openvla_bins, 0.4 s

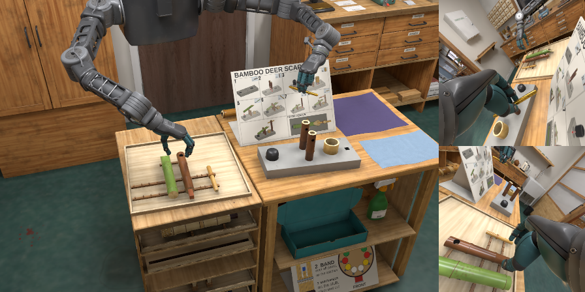R -141 16 1515, 7 81 58, 100 -9 0, 47, tips 16 15 125, 21 77 126, 4 77 125, -12 77 121. L 323 -220 1709, -9 89 45, 57 -32 75, 5, tips 14 -37 124, 24 -56 126, 6 -57 126, -10 -42 56. Base. Camera 1786, -2 -81 -58

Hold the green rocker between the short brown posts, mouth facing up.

100 169 164 129 109 101 117 128 128 128 128 128 128 128 128 128 128 128 128 128 128 128 128 128 128 0 128 128 128 128 128 128 128 128 128 128 128 128 128 128 128
